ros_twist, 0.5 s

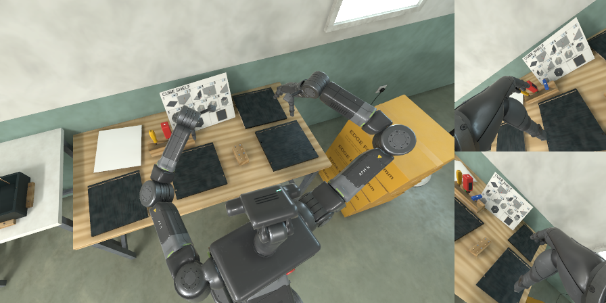R 442 -407 1239, 0 0 -100, 100 0 0, 96, tips 15 -12 123, 21 106 124, 4 106 125, -13 107 122, -28 104 102. L 583 -4 1169, 0 0 -100, -100 0 0, 96, tips 15 12 123, 21 -106 124, 4 -106 125, -13 -107 122, -28 -104 102. Base. Camera -66 138 2033, 46 -23 -86, -48 -88 -2

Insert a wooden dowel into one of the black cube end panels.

right_twist: {linear: {x: 0.000, y: 0.000, z: 0.000}, angular: {x: 0.00, y: 0.00, z: 0.00}}
right_gripper: {position: 0.096}
right_thumb: {thumb_x: 0.000, thumb_y: 0.000, thumb_z: 0.000}
right_index: {index_x: 0.000, index_y: 0.000, index_z: 0.000}
right_middle: {middle_x: 0.000, middle_y: 0.000, middle_z: 0.000}
right_ring: {ring_x: 0.000, ring_y: 0.000, ring_z: 0.000}
right_little: {little_x: 0.000, little_y: 0.000, little_z: 0.000}
left_twist: {linear: {x: -0.051, y: -0.043, z: -0.179}, angular: {x: -0.01, y: 0.00, z: 0.02}}
left_gripper: {position: 0.096}
left_thumb: {thumb_x: 0.000, thumb_y: 0.000, thumb_z: 0.000}
left_index: {index_x: 0.000, index_y: 0.000, index_z: 0.000}
left_middle: {middle_x: 0.000, middle_y: 0.000, middle_z: 0.000}
left_ring: {ring_x: 0.000, ring_y: 0.000, ring_z: 0.000}
left_little: {little_x: 0.000, little_y: 0.000, little_z: 0.000}
cmd_vel: {linear: {x: 0.000, y: 0.000}, angular: {z: 0.000}}
